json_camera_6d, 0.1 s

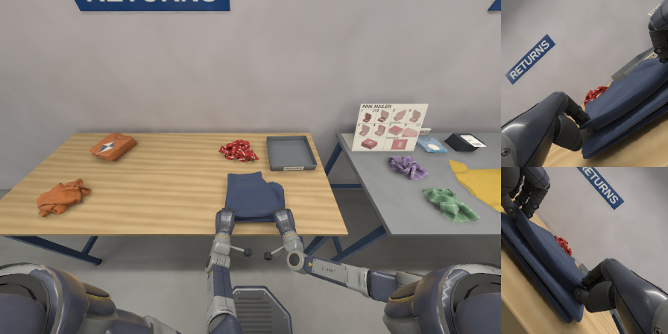R 125 218 780, 2 -2 100, -29 -96 -1, 0, tips 24 41 123, 21 57 127, 4 48 126, -12 47 122, -28 49 109. L -86 217 776, 2 -2 100, -6 100 2, 3, tips 14 -33 124, 22 -51 126, 4 -51 127, -14 -49 122, -28 -49 109. Base. Head 0 49. Camera 1608, 0 -66 -75
{"right": {"position": [0.125, 0.218, 0.780], "rotation": [-0.956, 0.291, 0.028, -0.291, -0.957, -0.011], "gripper": 0.000, "thumb": [0.024, 0.041, 0.123], "index": [0.021, 0.057, 0.127], "middle": [0.004, 0.048, 0.126], "ring": [-0.012, 0.047, 0.122], "little": [-0.028, 0.049, 0.109]}, "left": {"position": [-0.086, 0.217, 0.776], "rotation": [0.998, 0.058, -0.019, -0.058, 0.998, 0.020], "gripper": 0.003, "thumb": [0.014, -0.033, 0.124], "index": [0.022, -0.051, 0.126], "middle": [0.004, -0.051, 0.127], "ring": [-0.014, -0.049, 0.122], "little": [-0.028, -0.049, 0.109]}, "base": [0.000, 0.000, 0.000], "head": [-0.001, 0.851]}

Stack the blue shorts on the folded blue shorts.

{"right": {"position": [0.126, 0.227, 0.779], "rotation": [-0.957, 0.290, 0.029, -0.290, -0.957, -0.008], "gripper": 0.000, "thumb": [0.021, 0.077, 0.101], "index": [0.018, 0.029, 0.114], "middle": [0.005, 0.035, 0.118], "ring": [-0.012, 0.046, 0.121], "little": [-0.027, 0.049, 0.109]}, "left": {"position": [-0.088, 0.226, 0.775], "rotation": [0.998, 0.056, -0.019, -0.056, 0.998, 0.016], "gripper": 0.000, "thumb": [0.021, -0.073, 0.103], "index": [0.018, -0.025, 0.112], "middle": [0.005, -0.035, 0.118], "ring": [-0.012, -0.042, 0.119], "little": [-0.028, -0.049, 0.109]}, "base": [0.000, 0.000, 0.000], "head": [0.002, 0.851]}
